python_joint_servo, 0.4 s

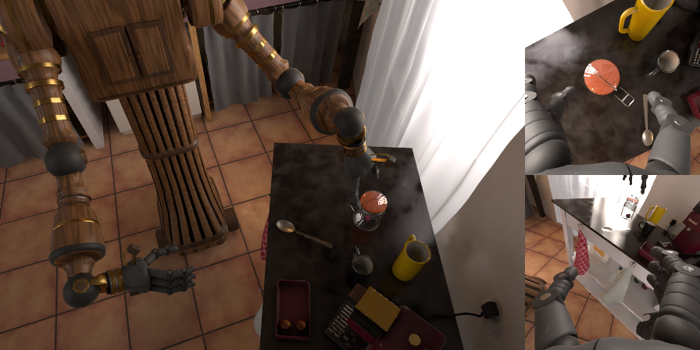R joints 42 1 38 70 -95 -33, 636 -29 1008, -13 93 -34, 91 25 34, 107, tips 0 -63 145, 23 62 147, 0 62 147, -23 62 147. L joints 25 34 89 19 -94 122, 620 518 1061, 32 25 -91, 59 -80 -2, 108, tips 0 64 145, 23 -102 129, 0 -62 146, -23 -102 129. Torso joints 907. Camera 1067 69 1870, -58 18 -79, 32 95 -2
right.servo_j([0.740, 0.015, 0.660, 1.218, -1.655, -0.584])
right.gripper.move(0.107)
right.move_thumb(0.000, -0.063, 0.145)
right.move_index(0.023, 0.062, 0.147)
right.move_middle(0.000, 0.062, 0.147)
right.move_ring(-0.023, 0.062, 0.147)
left.servo_j([0.428, 0.591, 1.549, 0.332, -1.640, 2.128])
left.gripper.move(0.108)
left.move_thumb(0.000, 0.064, 0.145)
left.move_index(0.023, -0.102, 0.129)
left.move_middle(0.000, -0.062, 0.146)
left.move_ring(-0.023, -0.102, 0.129)
torso.move(0.907)

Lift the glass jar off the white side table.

right.servo_j([0.592, -0.037, 0.684, 1.454, -1.484, -0.500])
right.gripper.move(0.108)
right.move_thumb(0.000, -0.064, 0.145)
right.move_index(0.023, 0.062, 0.146)
right.move_middle(0.000, 0.062, 0.146)
right.move_ring(-0.023, 0.062, 0.146)
left.servo_j([0.495, 0.438, 1.481, 0.007, -1.740, 2.479])
left.move_thumb(0.000, 0.064, 0.144)
left.move_middle(0.000, -0.062, 0.147)
left.move_ring(-0.023, -0.103, 0.129)
